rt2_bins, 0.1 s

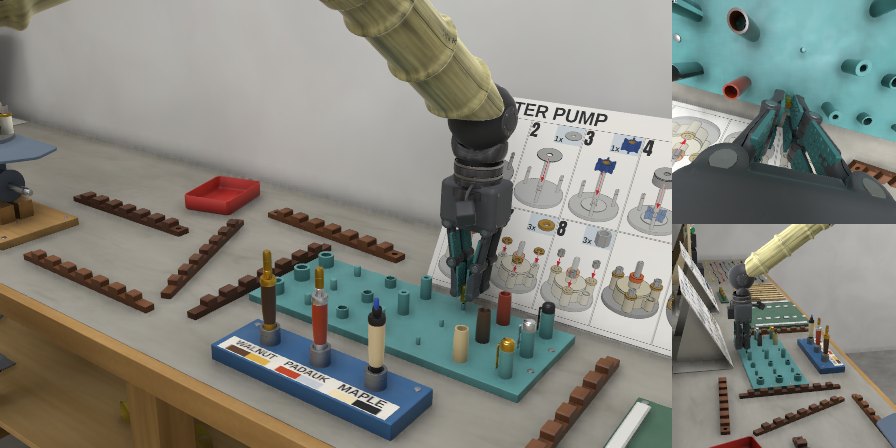R 963 -271 50, 0 0 -100, -17 98 0, 9. Base. Camera 185 -852 509, 63 69 -37, 74 -67 0

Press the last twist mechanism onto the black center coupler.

0 123 126 134 128 128 128 255 128 128 128
